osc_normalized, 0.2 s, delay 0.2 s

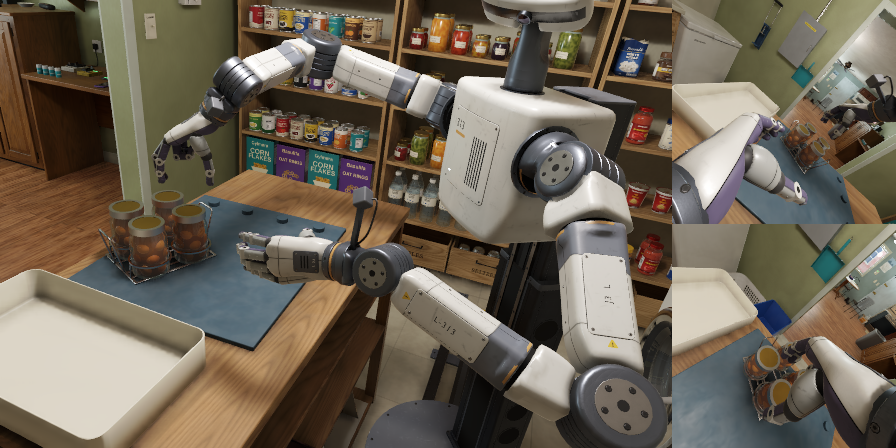R 668 -147 245, 0 1 -100, 96 -26 0, 80, tips 15 -1 125, 23 94 126, 6 95 126, -10 40 66, -21 39 60. L 513 84 227, 14 -96 -26, -99 -14 0, 96, tips 15 9 124, 21 -102 125, 4 -102 126, -13 -103 122, -28 -101 104. Base. Camera 612 801 623, -24 -86 -45, -97 23 8

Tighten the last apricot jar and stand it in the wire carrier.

done
